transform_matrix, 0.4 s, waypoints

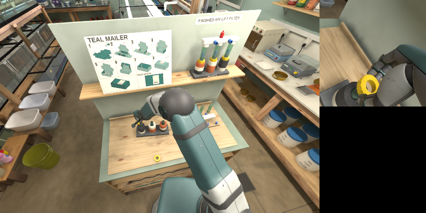R 470 451 1054, -1 0 -100, 70 72 -1, 37, tips 15 21 124, 21 73 125, 4 74 125. Base. Head 14 49. Camera 16 191 1808, 63 15 -76, 23 -97 0
matrix: -0.719 0.695 -0.008 0.470 0.695 0.719 -0.002 0.451 0.005 -0.007 -1.000 1.054; gripper: 0.037; thumb: 0.015 0.021 0.124; index: 0.021 0.073 0.125; middle: 0.004 0.074 0.125
base: 0.000 0.000 0.000
head: 0.236 0.864

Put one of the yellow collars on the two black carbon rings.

matrix: -0.719 0.695 -0.004 0.477 0.695 0.719 0.001 0.450 0.003 -0.002 -1.000 1.047; gripper: 0.022; thumb: 0.017 0.036 0.121; index: 0.021 0.065 0.123; middle: 0.005 0.069 0.124
